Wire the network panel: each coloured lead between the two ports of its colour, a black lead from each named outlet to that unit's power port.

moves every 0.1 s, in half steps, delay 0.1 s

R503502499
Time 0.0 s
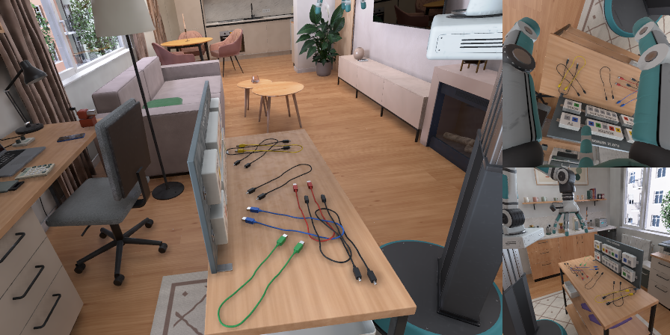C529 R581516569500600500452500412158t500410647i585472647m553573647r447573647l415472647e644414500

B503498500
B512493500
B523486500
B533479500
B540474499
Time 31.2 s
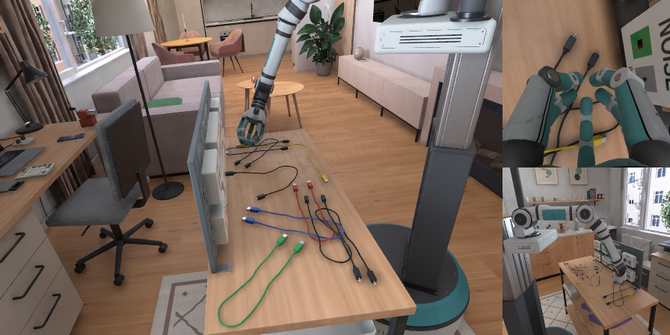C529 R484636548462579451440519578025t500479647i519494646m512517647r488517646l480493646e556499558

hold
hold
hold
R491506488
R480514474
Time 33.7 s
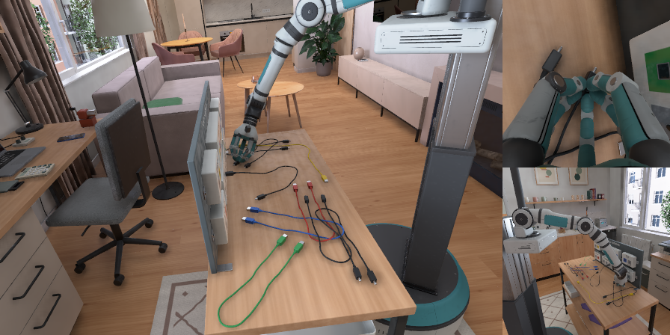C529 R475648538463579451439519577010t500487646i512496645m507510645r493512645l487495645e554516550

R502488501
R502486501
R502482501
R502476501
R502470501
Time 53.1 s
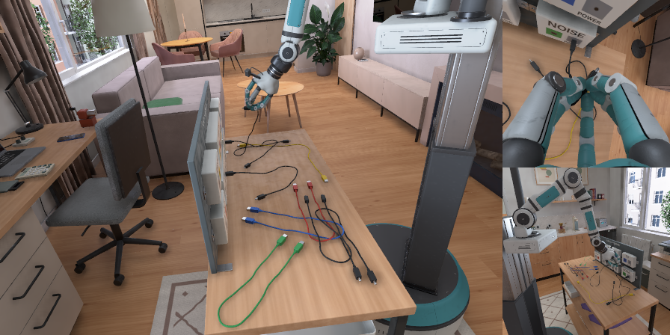C529 R493595549439578513543519588010t500487646i511496645m508510645r494511646l487494646e565451535

R467496497500462500500
R461500496500464500500
R456504497502468501500
R456506497500480500500
R461506496500492500500
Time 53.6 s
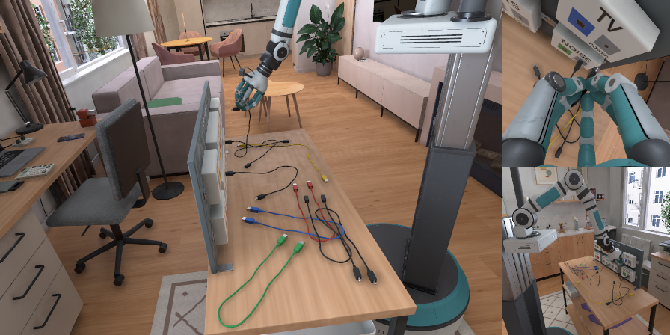C529 R482594548438578493512519597010t500487646i511496645m508510645r494511646l487494646e564454541

R480504497
R496502499
hold
hold
hold
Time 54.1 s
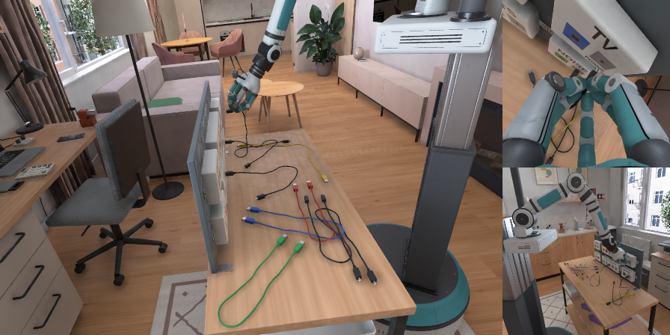C529 R476595547438578491509519598010t500487646i511496645m508510645r494511646l487494646e562457541

hold
hold
R504500499
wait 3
R496502501498500506500
R489502502496500511500
R490504503
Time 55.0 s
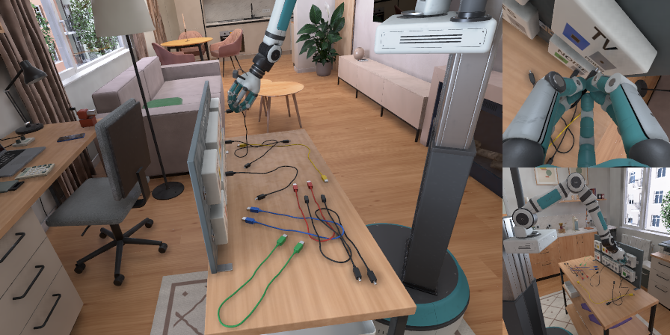C529 R476595547437577490508519598010t500487646i511496645m508510645r494511646l487494646e562458541

R494506500
R496506499
R496506501
R494504500
R492504499
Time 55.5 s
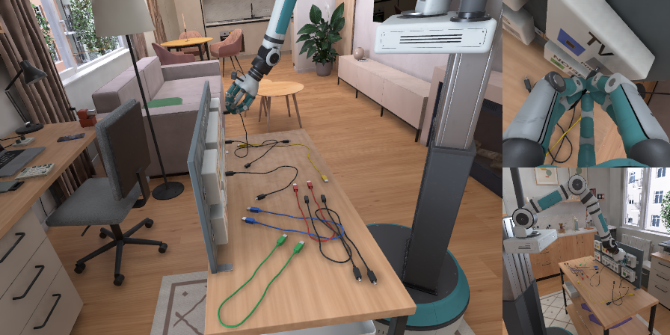C529 R473596547434575489508521597010t500487646i511496645m508510645r494511646l487494646e560460542

hold
hold
hold
R500498500
R502498501
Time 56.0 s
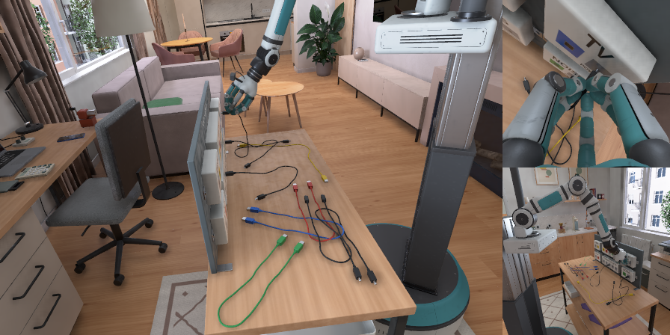C529 R472597547435575489508521597009t500488645i511496645m508510645r493511646l487494646e560461542

R504500501
R506500502
R510498502
R515496501
R519496501
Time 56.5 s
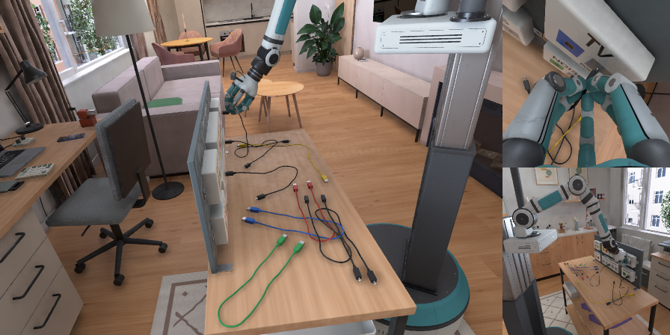C529 R473596547434575489508521597009t500488645i511496645m508510645r494511646l487494646e560460542

R518496502
R512498502
Rt500500501i501500502m500500501r499500501l500501501
Rt500501500i499501500m499499500r501497499l502502499
Ri498501499m498498499r502497498l503502498
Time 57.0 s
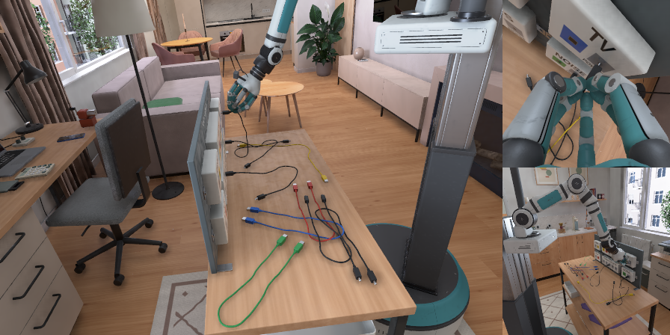C529 R475596547434575489508521597009t500488646i511496645m508510645r493510646l488495646e561459542

Rt500499500i501500500m500501500r499500500l500501500
Rt500500501m500500501r499501501
R504500501501500503500t500497501i504499501m501502501r497503501l497499501
R506494500500502513500t500494500i506498500m503504500r495506500l494498500
R506490500496504522500t500493500i507497500m504505500r495506500l493498500
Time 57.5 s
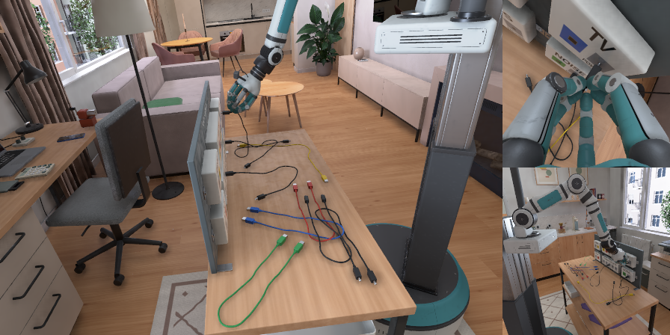C529 R475596547434574490508521598011t500487647i513496646m508511647r492511647l487496646e561459542

R505486504496506528500r497505500
R507488505498506529500
R509490503498506529500
R511492504496506528500
R509496503496506528500
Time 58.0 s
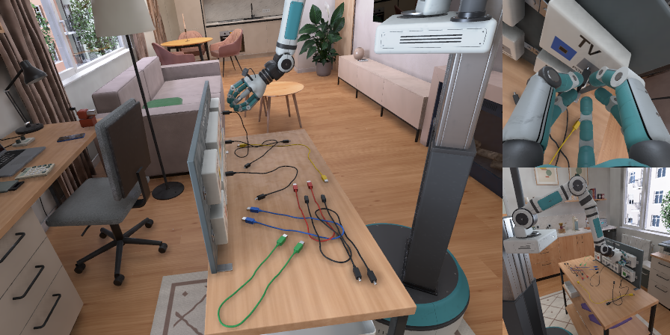C529 R476592548418556492507525597024t500480647i519493646m512516647r488517646l480494646e560461544

R508500501497506526500
R506502500498504516500
hold
hold
R496506499
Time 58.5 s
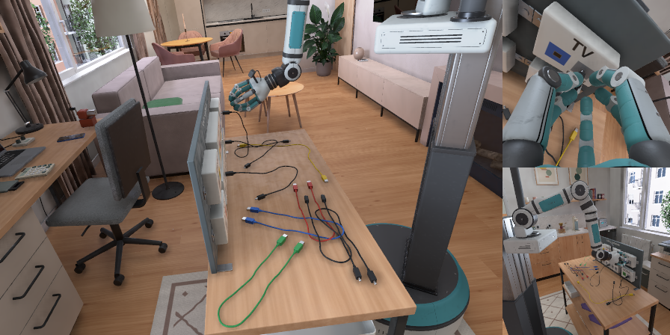C529 R477591548409541494506528596025t500480647i520493646m512516647r488517646l480494647e558467545

R488512498
R484518498
R485524499
R492524499
R500518500
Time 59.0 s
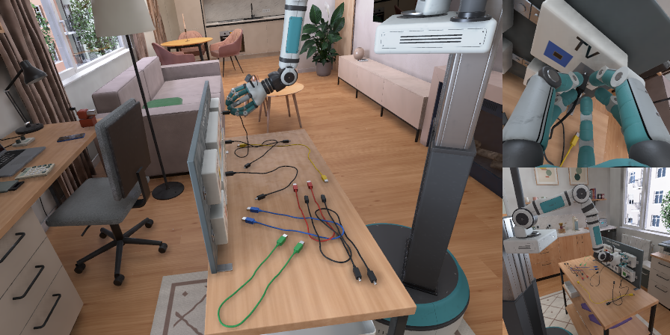C529 R473595548409541494506528596025t500480647i520493646m512516647r488517646l480494647e556472545

R502508501499500502500
hold
hold
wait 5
R503504503t500504500i498501500m497497500r502497500l503501500
R502510505501500498500t500505500i496502500m497496500r503496500l505501500
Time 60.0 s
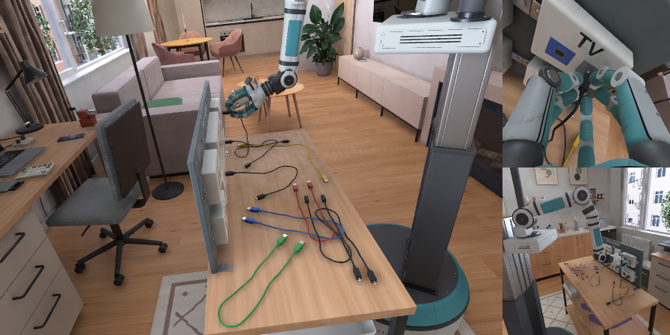C529 R473597548409540494506528596025t500480647i520493646m512516647r488517646l480494647e555474545

R503510503t500505500m496496500
R502506501t500505500i496501501m497496500r503496500l505501500
Ri496501500r502496500l504502500
R502500501t500501499i499500499m499498499r501498499l502501499
R500496500t500505498i495502497m496494497r503495497l506502497
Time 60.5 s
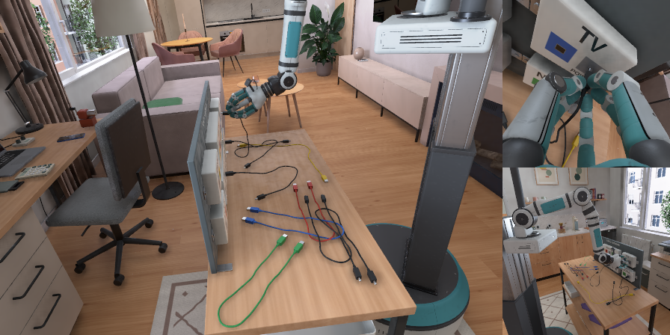C529 R473599548409541494506528596013t500486647i515495647m508511647r491513647l486495647e555475545

R500494500
R500494500
R498492499
R498492499
R498492499
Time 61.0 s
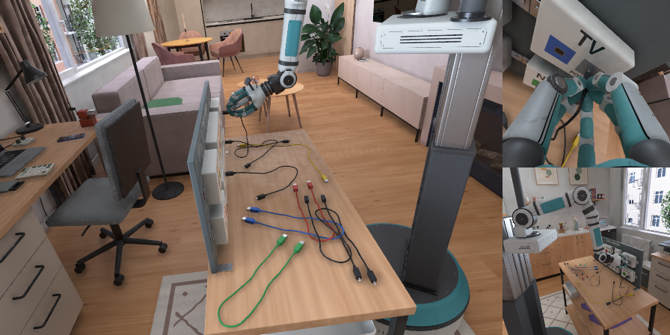C529 R473597548409541494506528596009t500488647i512496645m506509646r492512646l487496646e555474545

hold
hold
hold
R497500501
R494498500
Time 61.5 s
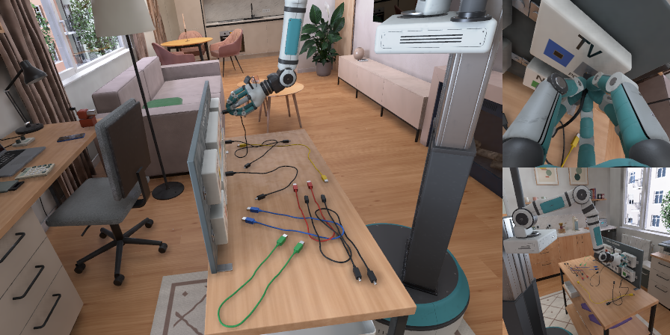C529 R472596548409541494506528596008t500488647i512496645m506509646r493512646l487496646e556473544

R492496499
R490496498
R488498498
R485498499
R482496498
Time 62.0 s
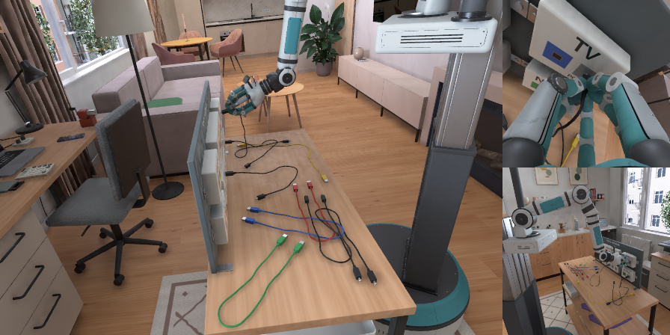C529 R472596548409542494507528596008t500488647i512496645m506508646r493512646l487496646e556473544

R480496497
R477494498
R474494497
R474494497501498504500
hold
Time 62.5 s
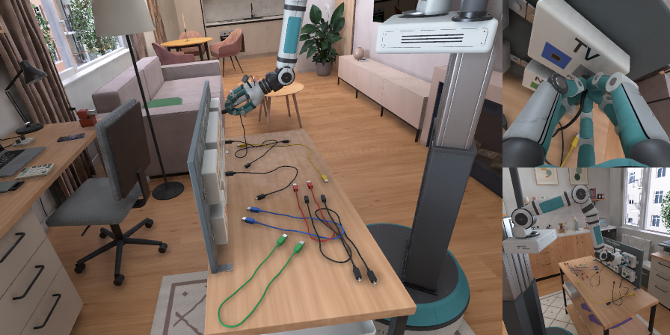C529 R471595548410543494507528596008t500489646i512496645m506508646r492512645l486496646e556472544

Rr503495499
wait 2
R472496496
R468496495
R466496494
hold
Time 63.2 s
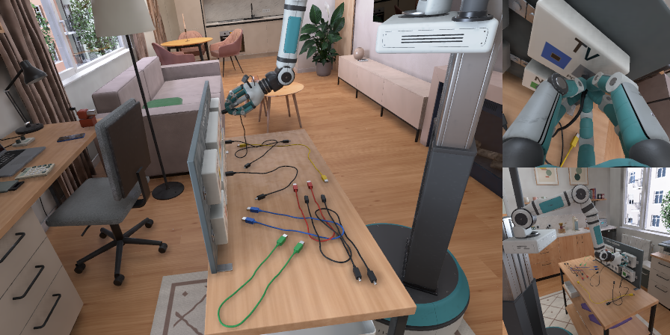C529 R471595548410543494507528596007t500489646i512496645m505508646r492512646l486496646e556472544

hold
R474496497
R480498497
R484498496
R491498497
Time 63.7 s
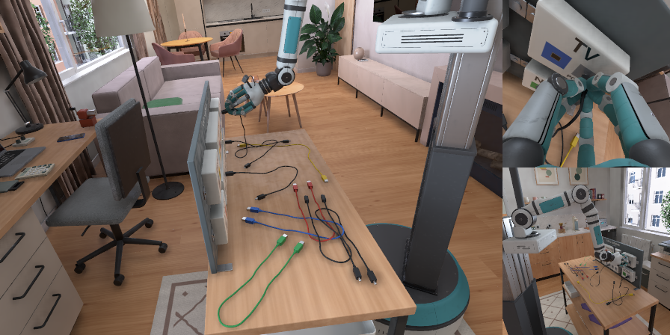C529 R471595548410543494507528596007t500489646i512496645m505508646r492512646l486496646e556472544

R497500497
R501500498
R501496498t500499499i501500500m500500499r501498499l503500499
R503492499t500494500i504498501m504505500r498502500l498499500
R504490499t500491501i507498502m506508501r496504500l495498500
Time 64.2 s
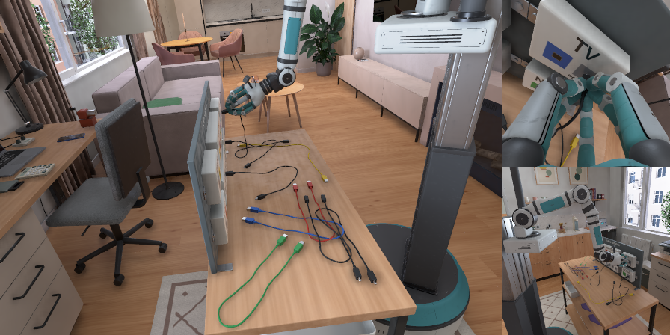C529 R472595548409542494506528596008t500489646i512496645m506508646r492512646l486496647e556472544

R506490500t500492501r497504500l494498500
R512486502r498503499
R518480502i502499500
R531474503m501501500r499500500l499500500
R542470502r500499500
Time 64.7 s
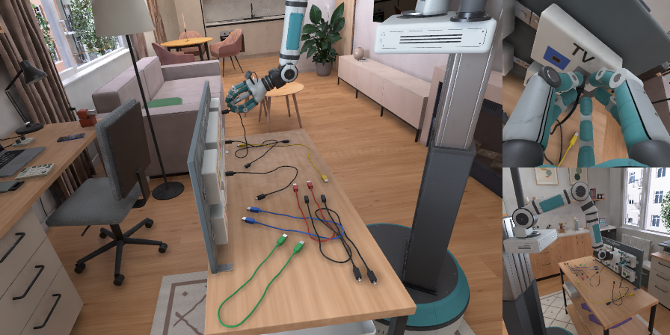C529 R474592548409541494506528596025t500480647i519494647m511516647r488517646l480493647e557469544

R552472504
R558476504r501500500
R554482505
R543488505
R525494503
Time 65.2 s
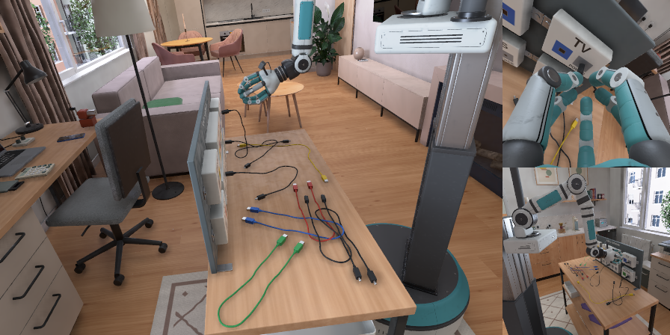C529 R488584549409541494506528596025t500479647i519494647m512517647r488517646l480494647e562460547

hold
hold
hold
R481506499
R458512498
R444520497
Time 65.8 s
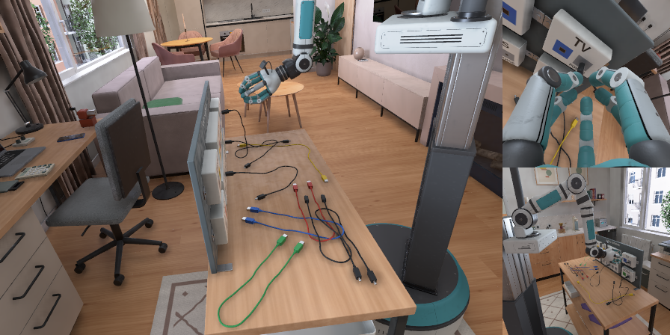C529 R486584549409541494506528596025t500479647i519494647m512517647r488517646l480494647e562459547

R440526495
R448532496
R463536497
R479534499
R493528502t500502500i499501500m499498500r501499500l502501500
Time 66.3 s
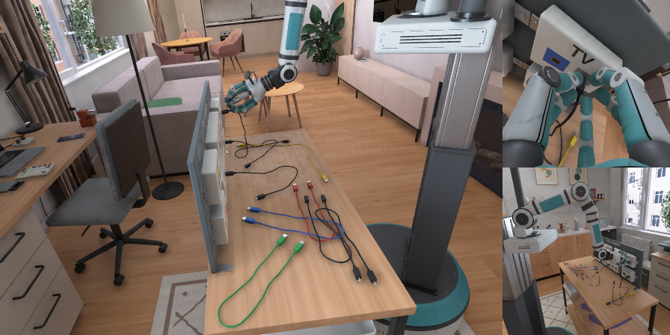C529 R472593547409541494506528596025t500479647i519494647m512517647r488517646l480494647e557469544

R501518503t500506500i495502500m497496500r502496500l505502500
R504510501m497496500
R504506499t500505500i495501500m497496500r503496500l505501500
R504506501t500502499i498501499m498498499r501498499l503501499
R502504501t500504498i495502497m497495497r503496497l506502497
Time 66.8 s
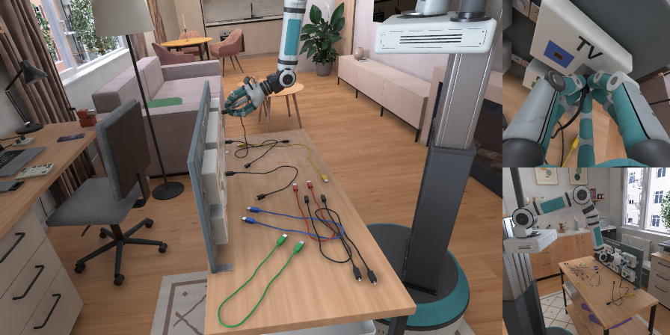C529 R472596547409541494506528596014t500486647i514495647m509512647r491513647l485495647e555473544

R499500502t500501500i499500500m499499500r501498500l502500500
R496498501t500503499i496501499m498497499r502497499l504501499
R496496501i497501499m498497499l503501499
R492494499l503501498
R489494500r502497498
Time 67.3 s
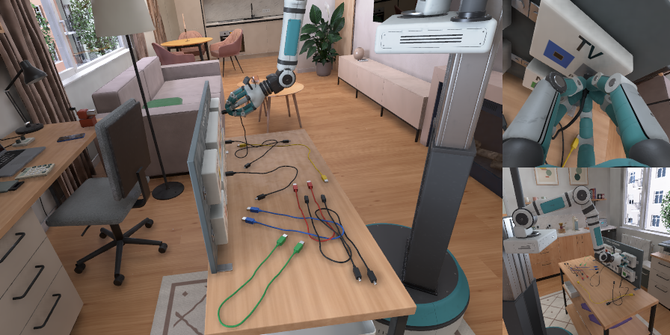C529 R471596547409541494506528596010t500487646i511496646m507510646r491512646l488496646e555474544

R487494502499500502500m499498499
R483494500r503497498
R481494499
R479492499
R479492499
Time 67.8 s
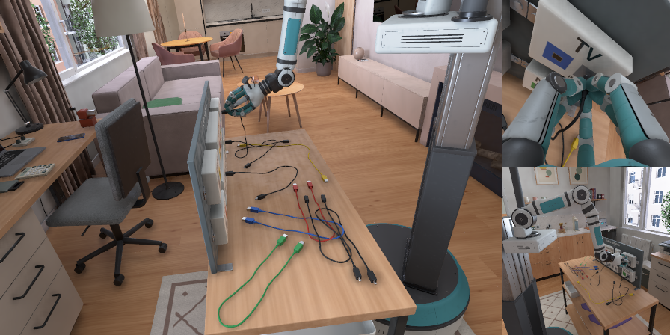C529 R471596547410542494507528596010t500488646i511497645m506510646r491512646l486496646e555473544

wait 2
R483494500
R489496500
R494498500
R497498501
R502498501
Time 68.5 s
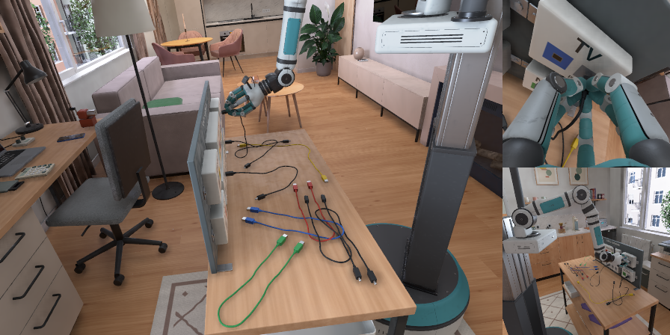C529 R471596547409542494506528596010t500488646i511497645m506510646r491512646l486497646e555473544

R504498499i499500499r502498499l503500499
R506496500t500501500m500499500r501499500l501500500
R506492502t500499500i501500500m500501500r499500500l499500500
R506490502r500500499
R508490501t500498500i501500500m501501500r500500499l499500499
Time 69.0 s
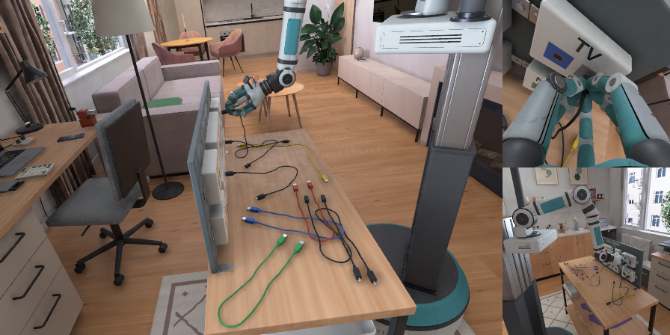C529 R472596547409541494506528596011t500488646i512496645m506510646r490513647l485496647e556473544

R513486500i501499500m501501500r500500499
R518480502t500497500i503499500m503503500r499501499l498500499
R531474503t500494500i505498501m504505500r498503499l495498500
R541472504i506498501l496498500
R552472504m503503501r499502501l498499501
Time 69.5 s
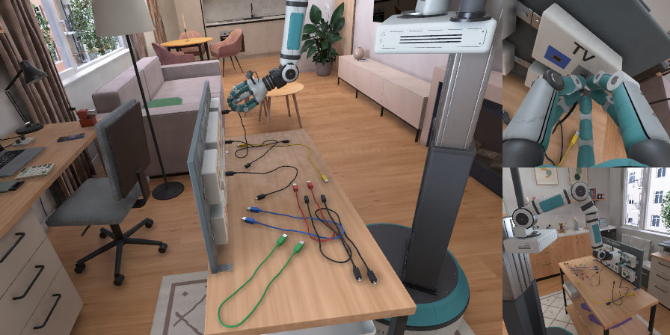C529 R476591548409541494506528596018t500484646i514495645m509513646r488515646l483495646e558468545

R558476504t500498501r500500501l500499501
R554482505
R543488505m501501500
R525494503
hold
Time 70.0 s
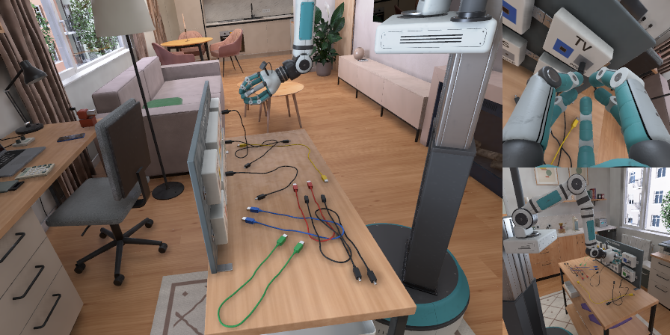C529 R489584549409541494506528596024t500480647i519494646m511516647r488516647l481494647e562460547

R504500501
hold
R500502500
R481504499
R460508498
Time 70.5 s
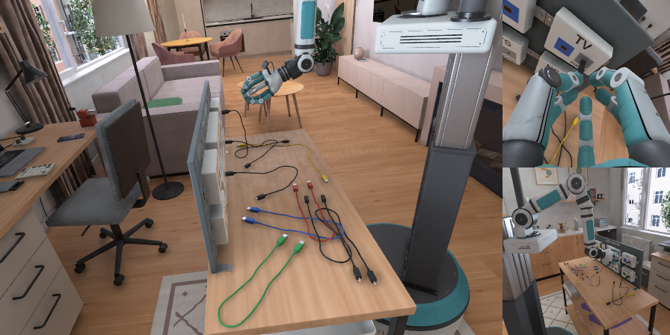C529 R490584549409541494506528596025t500480647i519494646m512517646r488516647l481494647e562459547

R445516499
R439524497
R449530499
R464534500
R481534499500502500500
